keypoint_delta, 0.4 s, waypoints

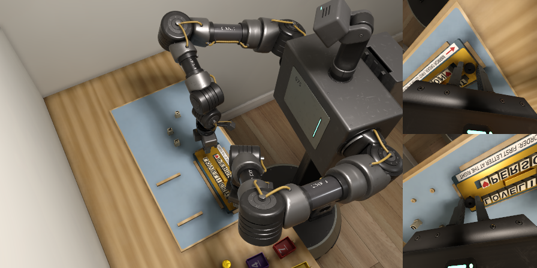R 4 1177 705, 0 100 0, 27 0 -96, 24. L 113 1192 504, 0 100 0, -38 0 -93, 31. Base. Camera 2061, -1 84 54, 100 1 0

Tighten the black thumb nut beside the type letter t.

R500510500507500479494500524 L500500500 B500500500
